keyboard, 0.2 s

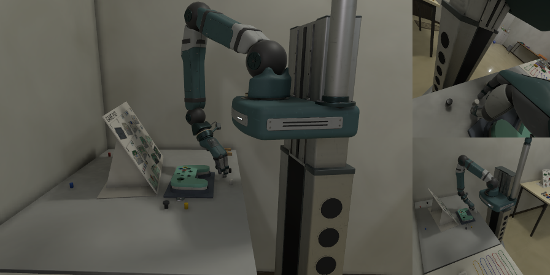R 57 377 1026, 17 98 8, 44 0 -90, 11, tips 15 29 124, 15 65 125, 6 44 75. Base. Camera 1178, 0 23 97, 100 1 0

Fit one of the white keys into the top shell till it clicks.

> x1 thumb 0 2 0 index 0 -2 0
